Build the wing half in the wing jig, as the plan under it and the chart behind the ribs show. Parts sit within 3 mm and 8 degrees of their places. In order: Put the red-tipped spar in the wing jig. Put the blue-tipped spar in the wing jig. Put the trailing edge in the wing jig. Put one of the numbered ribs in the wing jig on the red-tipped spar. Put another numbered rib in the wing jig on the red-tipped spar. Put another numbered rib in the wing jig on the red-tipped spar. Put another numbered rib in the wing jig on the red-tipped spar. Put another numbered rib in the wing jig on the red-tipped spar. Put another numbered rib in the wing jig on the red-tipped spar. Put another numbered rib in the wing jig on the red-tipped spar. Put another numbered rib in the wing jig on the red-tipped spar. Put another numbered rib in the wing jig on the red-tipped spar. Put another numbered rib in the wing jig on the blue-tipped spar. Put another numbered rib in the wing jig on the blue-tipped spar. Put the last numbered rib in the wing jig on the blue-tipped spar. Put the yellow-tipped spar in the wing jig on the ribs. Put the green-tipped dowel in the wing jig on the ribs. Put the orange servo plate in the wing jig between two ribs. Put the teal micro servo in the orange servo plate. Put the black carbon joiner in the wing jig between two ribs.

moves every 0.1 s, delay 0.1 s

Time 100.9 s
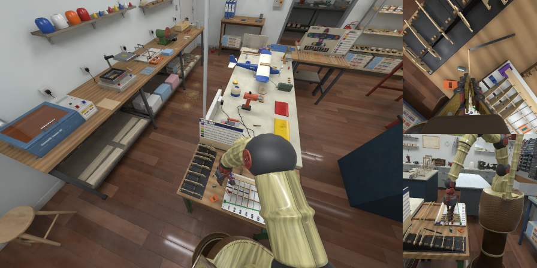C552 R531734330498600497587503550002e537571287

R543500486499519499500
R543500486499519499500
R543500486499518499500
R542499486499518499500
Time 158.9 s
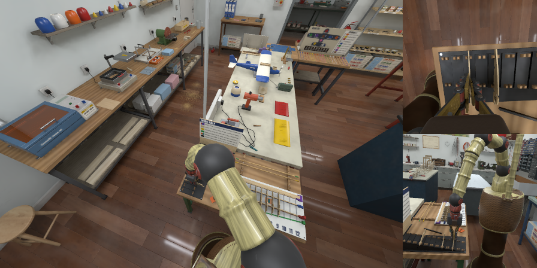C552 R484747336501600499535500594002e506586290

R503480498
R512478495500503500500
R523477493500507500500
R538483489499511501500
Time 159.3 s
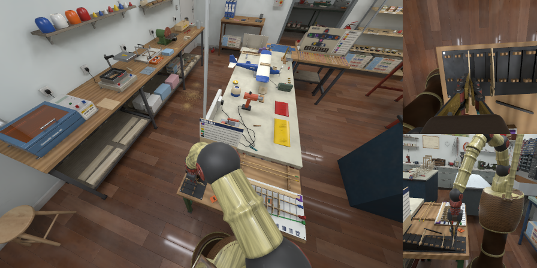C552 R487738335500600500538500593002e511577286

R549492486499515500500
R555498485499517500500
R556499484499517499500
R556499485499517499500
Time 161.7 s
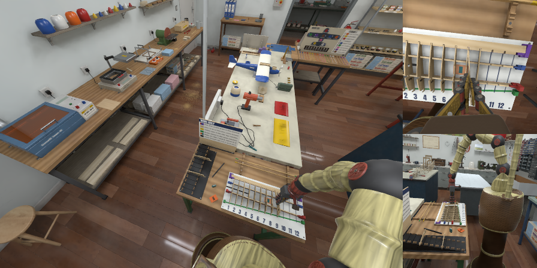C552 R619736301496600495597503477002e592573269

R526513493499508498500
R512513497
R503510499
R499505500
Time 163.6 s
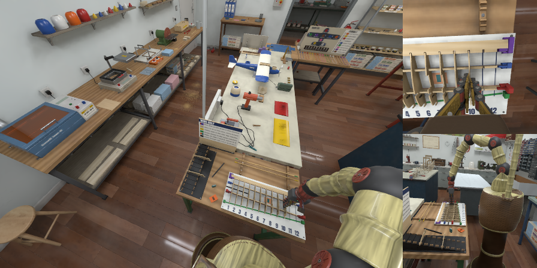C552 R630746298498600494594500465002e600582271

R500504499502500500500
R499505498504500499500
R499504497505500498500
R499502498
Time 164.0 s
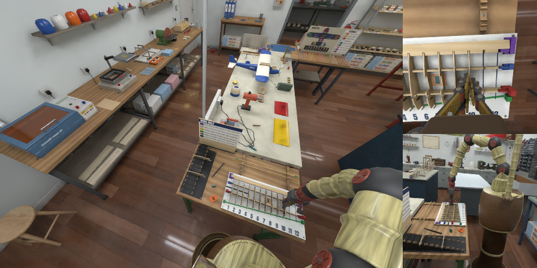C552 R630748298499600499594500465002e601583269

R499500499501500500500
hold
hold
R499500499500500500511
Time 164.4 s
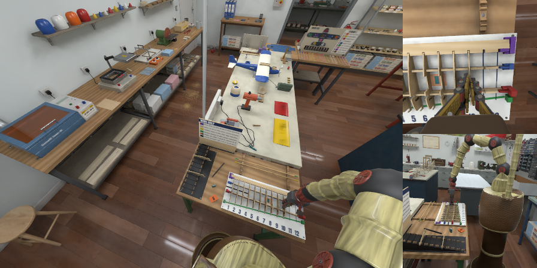C552 R630748298499600499594501465002e601583269

hold
hold
hold
hold
hold
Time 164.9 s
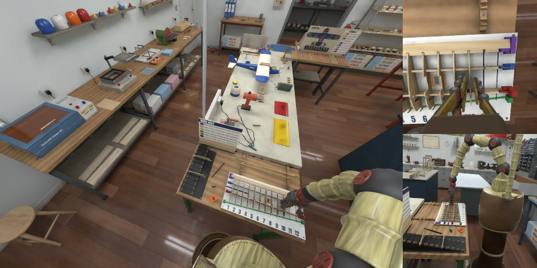C552 R630749298499600499594501465017e601583269

hold
hold
R500494499
R499488500
R497477501500499500500
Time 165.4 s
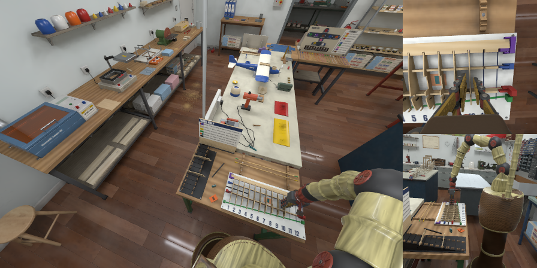C552 R630747298499600499594501465017e601582269

R492470504500498500500
R482472511500494500500
R470481518500490500500
R460489525500487500500
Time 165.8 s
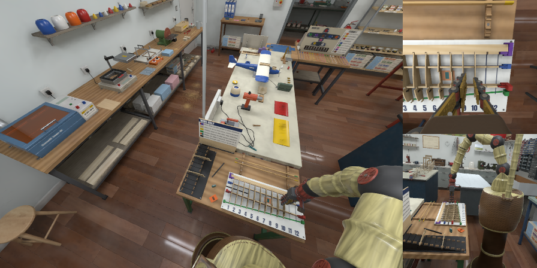C552 R625737301499600499596500471017e595574268

R454494529500485500500
R452496530500484501500
R452497529500484501500
R453496528501484501500
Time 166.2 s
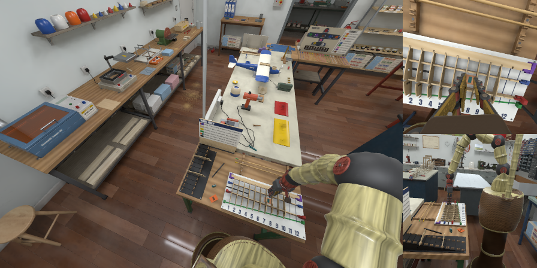C552 R607735313500600499600500492017e584572274

R453496528501484501500
R453496528501484501500
R453496529501484501500
R453496529501484501500
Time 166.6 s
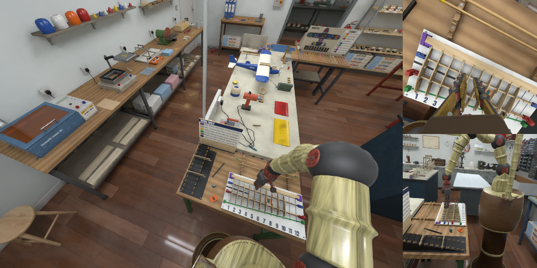C552 R588734325500600499599500515017e571571281

R453496529501484501500
R453496528500484501500
R454495529501484501500
R454496529501484501500
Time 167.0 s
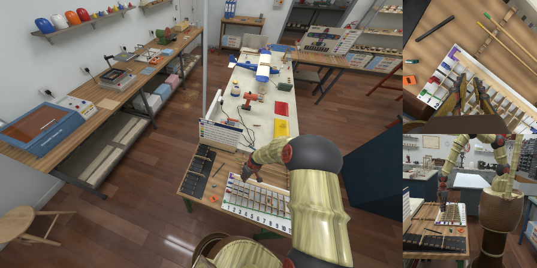C552 R566733340500600499591500540017e556572288

R453496529501484501500
R453496529500484501500
R453496529500484501500
R453496528501484501500
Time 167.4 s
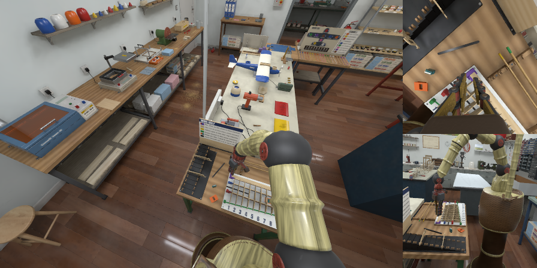C552 R549732351500600499581500558017e548575292

R454495528501484501500
R454495528501484501500
R454495529501484501500
R453496529500484501500
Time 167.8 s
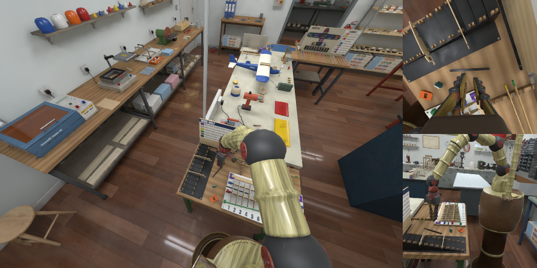C552 R530731363500600499566500576017e537579296

R453496528500484500500
R453496528501484500500
R455496527501485501500
R462500523501487501500
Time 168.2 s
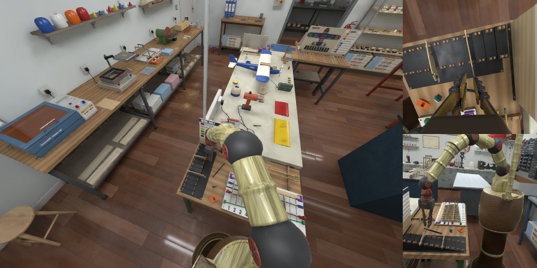C552 R510730376501600499546500589017e527586301

R472505517501490501500
R484507509501494501500
R494507503
hold
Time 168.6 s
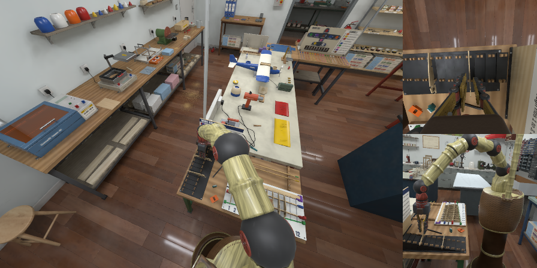C552 R500732382500600499535501594017e521593305

R500500498
hold
hold
R500502499
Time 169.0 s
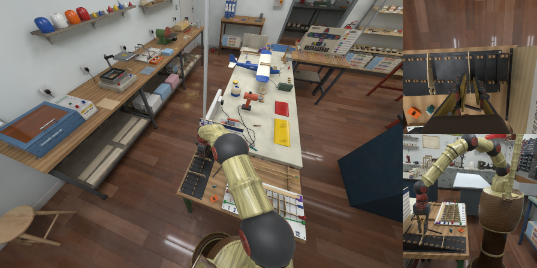C552 R500733382500600500535500594017e520594305

R501506498
R501511498
R501513498500499500500
R501511498
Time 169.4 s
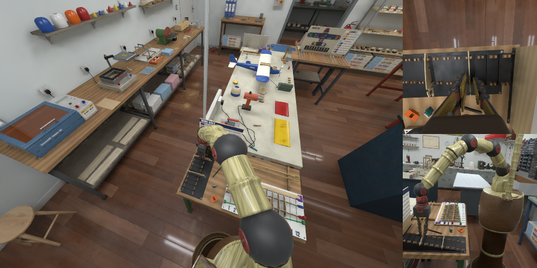C552 R500737382500600499535501594017e520596306

R501506498
R500501498
hold
R500498498500500500483
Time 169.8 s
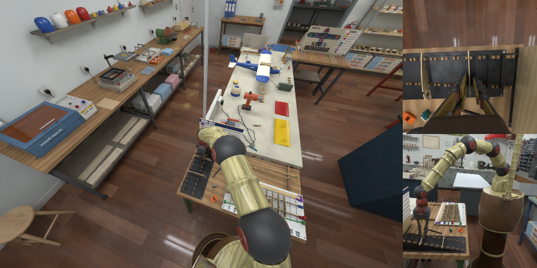C552 R500740382500600499534501594017e520599307

hold
hold
hold
hold
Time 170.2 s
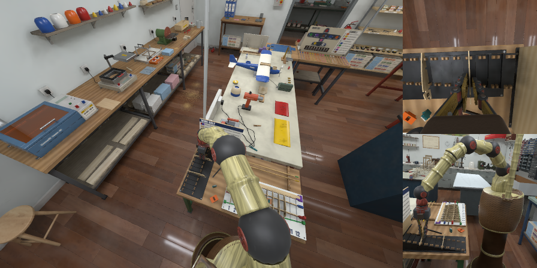C552 R500740382500600499534501594008e520599307

hold
hold
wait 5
R501497498
hold
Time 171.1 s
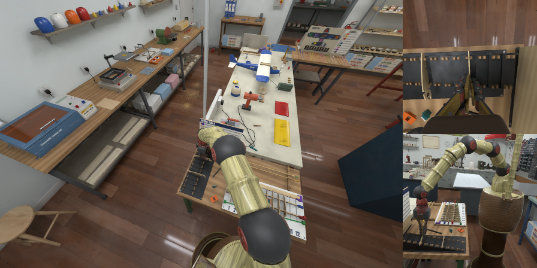C552 R500740382500600499534501594002e520599307

hold
hold
R500492498
R500486498
R501482497
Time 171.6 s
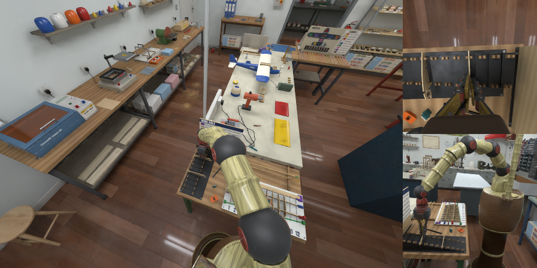C552 R500740382500600499534501594002e520598307

R505483495500502500500
R515482490500505500500
R526484483500508500500
R538490476500511500500
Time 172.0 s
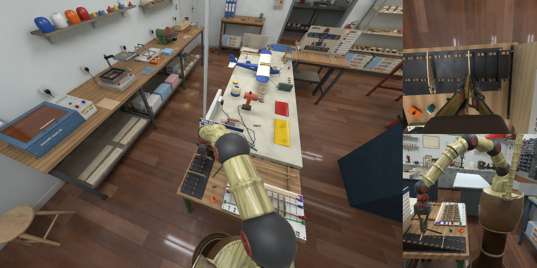C552 R503733380500600499537500593002e522592304

R545496471499514500500
R549500469498516500500
R549500469499516500500
R549501469499515500500
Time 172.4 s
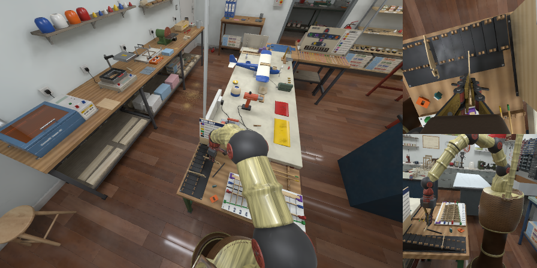C552 R522731368499600499557502582002e534582299

R548500468499515499500
R548500468499515499500
R549500468499515499500
R549500469499515499500
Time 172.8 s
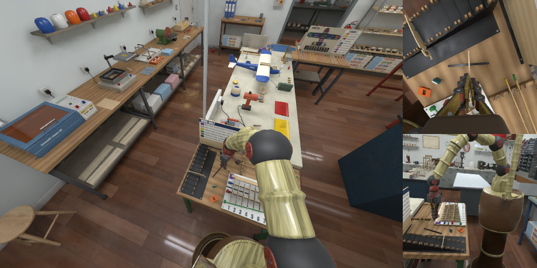C552 R540732357499600498571502570002e542578295

R549500469499516499500
R549500469499516499500
R549500469499515499500
R548501469498515499500
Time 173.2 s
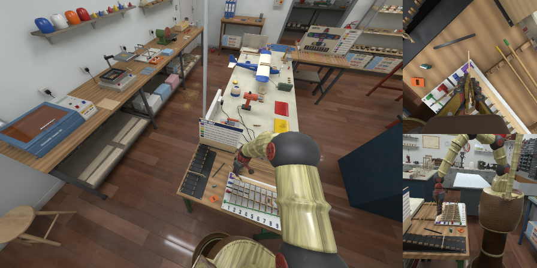C552 R560733344498600498585502552002e554574290

R549500469499516499500
R549500469499515499500
R549500468499515499500
R549501468498515499500
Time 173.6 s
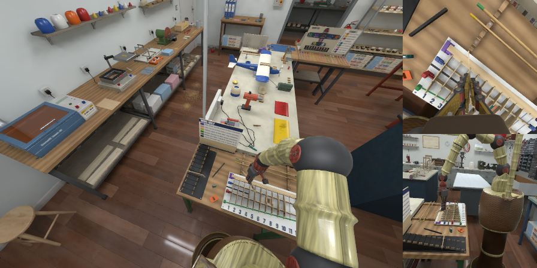C552 R582734330498600497596503529002e569572283

R549501469499515499500
R549500470499516499500
R549500469499516499500
R550500469499515498500
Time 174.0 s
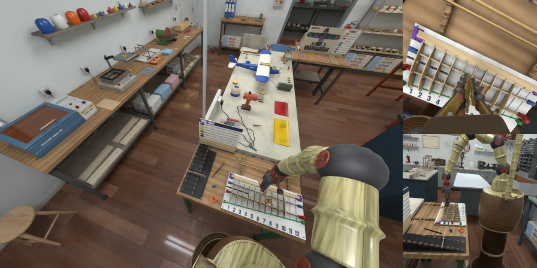C552 R600735319497600496599503509002e579572279

R550500469499515498500
R550500470498515498500
R549500470498515499500
R548501471498515499500
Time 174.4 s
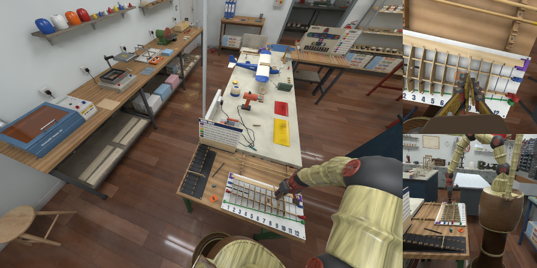C552 R620735307497600495599502487002e591573272

R544503472499514499500
R534509479499510498500
R521514486499506498500
R510513494499503499500
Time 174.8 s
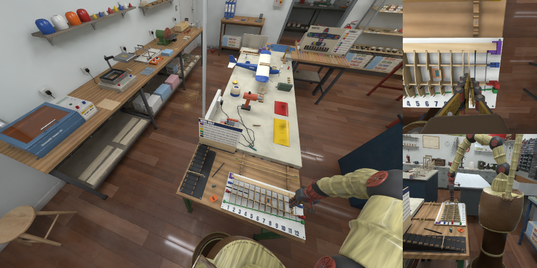C552 R637738296496600494595502468002e601577266

R502510499500501499500
R499505501
hold
hold
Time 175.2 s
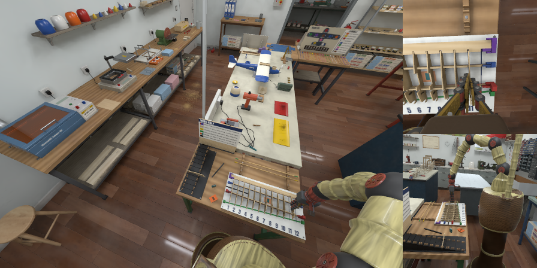C552 R639743294497600494594500466002e604581266

hold
hold
hold
hold
R499499500
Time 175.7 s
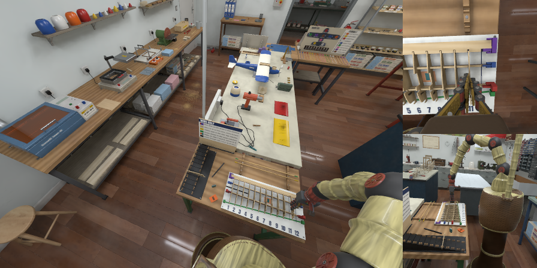C552 R639743294497600494594500466002e604581266

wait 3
R499500500
R499502501
R499504500
R499504500
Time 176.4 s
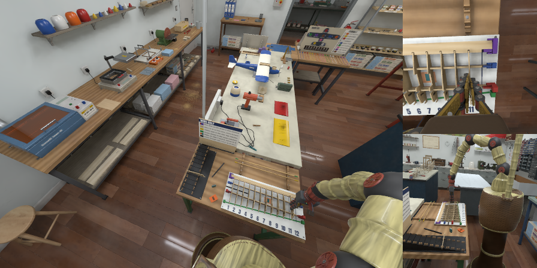C552 R639744295497600494594500466002e604581267

R500504500
R500503500
R500503500501501500500
R499504499502501499500
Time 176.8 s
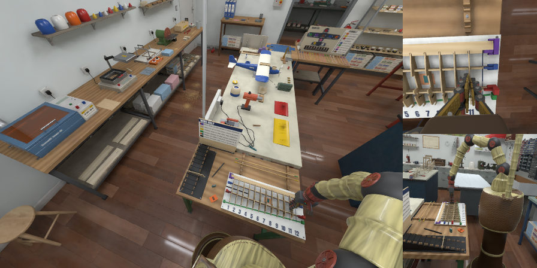C552 R639746295497600494594500466002e605583267

R499504498504500499500
R499504498505500498500
R499502498
R499500499
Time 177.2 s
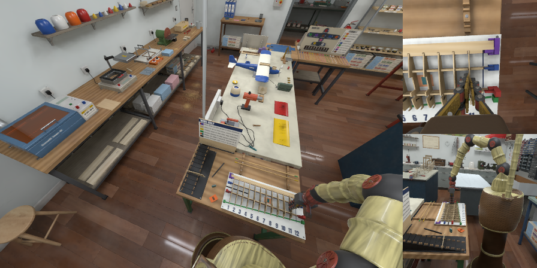C552 R640748295499600499594500465002e606584266

hold
hold
hold
R499499499500500500511
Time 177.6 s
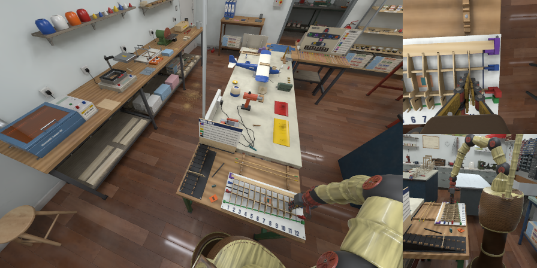C552 R639748295500600500594500465002e606584266

hold
hold
hold
hold
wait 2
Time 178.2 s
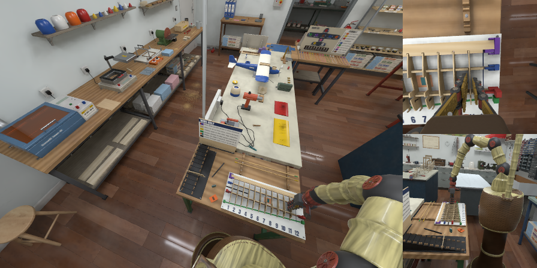C552 R639749295499600499594500465016e606584266

hold
hold
hold
R499493500
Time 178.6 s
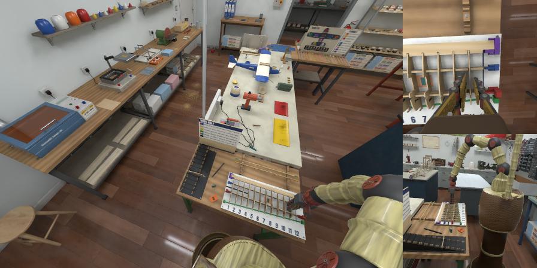C552 R639749295499600499594500465017e606584266

R499487500
R496477501501499500500
R490471502500497500500
R477474507500493500500
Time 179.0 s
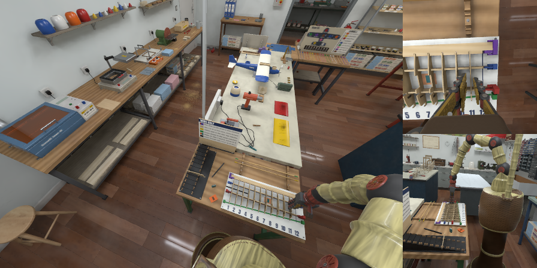C552 R638742295499600500594501466017e604580265

R464482512500489500500
R452491516500487500500
R447496519500485500500
R445498520500484501500
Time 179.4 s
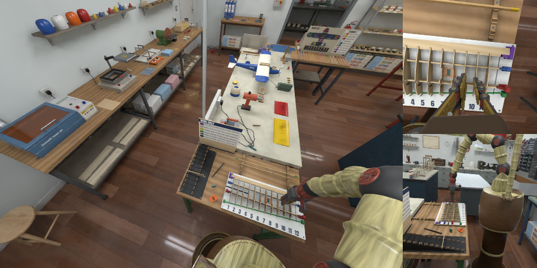C552 R620736302500600500599500484017e591572268

R446498520500484501500
R446498519500484501500
R446498518500484501500
R446498518501484501500
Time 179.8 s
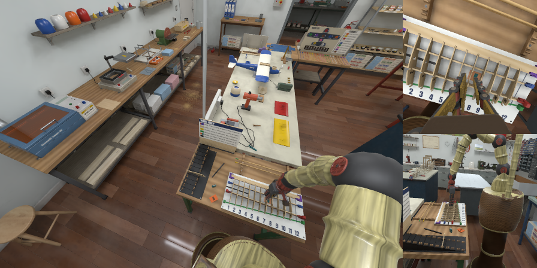C552 R601736309500600499600500505017e581570273

R446497519501484501500
R446498519501484501500
R446498519500484501500
R446498519500484501500
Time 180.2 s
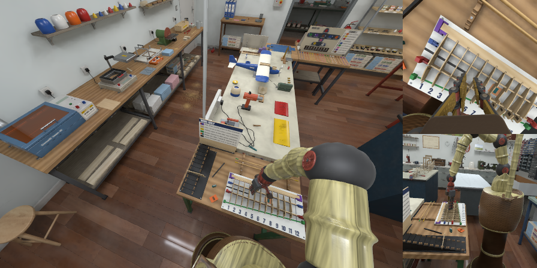C552 R579735318501600500596499527017e567569279

R446498519500484501500
R446498519501484502500
R446497519501484502500
R446497519501484501500
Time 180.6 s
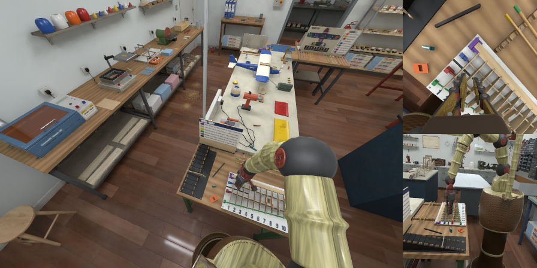C552 R556735326501600499587500549017e553570283

R446497519500484501500
R446498519500485501500
R446498520500485501500
R446498519500484501500
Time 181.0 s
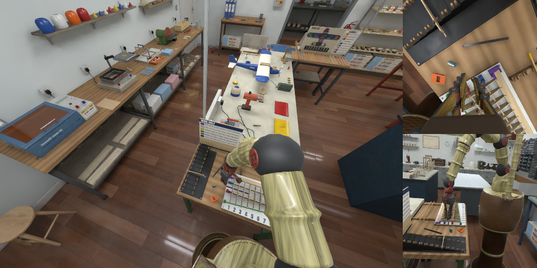C552 R534735334501600499574500567017e539571287

R447497518500484501500
R447497519501484502500
R446497520501484502500
R446498519500484501500
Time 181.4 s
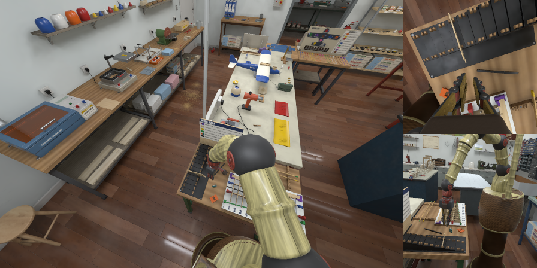C552 R512734343501600499557500582017e527575289

R448498519500485501500
R456502515500487501500
R466506511501490501500
R480509506501494501500
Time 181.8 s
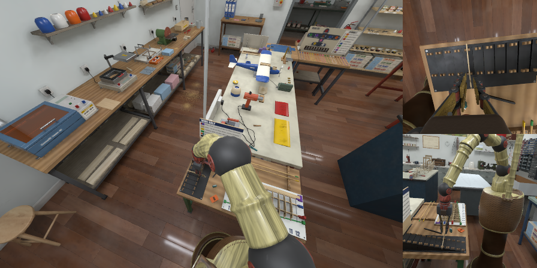C552 R493735350501600499539501592017e515580292

R492507502501497501500
R499503500
hold
hold
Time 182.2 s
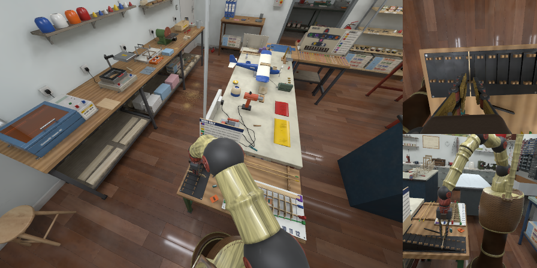C552 R489738352500600500535500594017e512584293

hold
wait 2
R501498498
hold
hold
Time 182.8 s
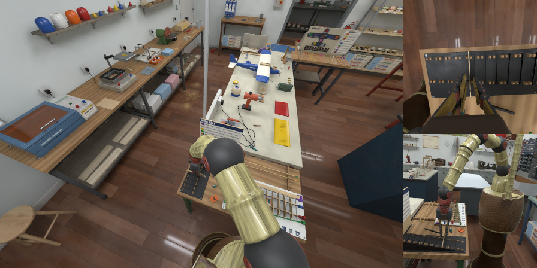C552 R489738351500600500535500594017e512584293

hold
R500502498
R500506498
R501512498
